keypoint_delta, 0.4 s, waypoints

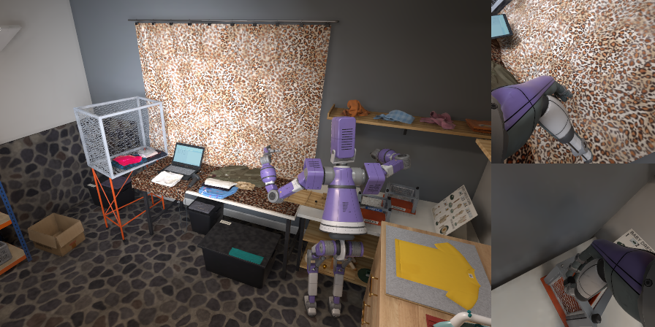R 1142 1121 2125, 0 100 0, 100 0 3, 10, tips 16 33 124, 24 58 125, 7 58 125, -10 43 55. L 241 918 2192, 77 2 63, 64 0 -77, 96, tips 15 12 123, 21 -106 124, 4 -106 125, -13 -107 122. Base. Camera 1340, 0 43 90, 100 -1 0

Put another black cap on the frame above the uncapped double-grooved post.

R567537515511500501491500501t502526489i497488495m498485492r500499500 L500500500500500500500500500m500500500 B500500500
